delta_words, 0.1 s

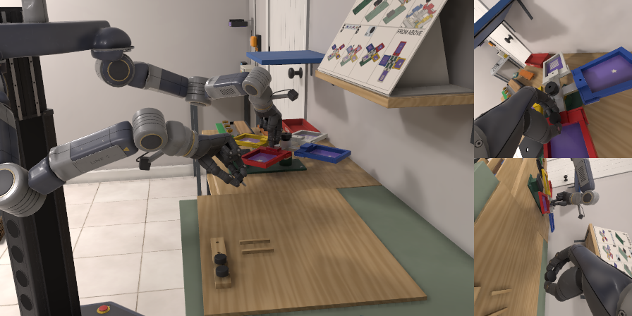R -7 361 981, 69 72 -11, 33 -19 92, 18, tips 15 29 125, 24 62 126, 6 63 125, -10 43 56, -22 42 51. L 109 407 1439, 0 100 0, -37 0 -93, 18, tips 15 -30 124, 24 -63 125, 7 -63 125, -10 -43 56, -22 -42 51. Base. Camera 517, -1 31 95, 100 2 0

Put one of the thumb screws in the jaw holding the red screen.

R right 0 close 15t502513497i498492497m500496498r500500500l501499500 L up 1 cw 11 close 15t501486496i499506498m500507497r500500500l500500500 B500500500
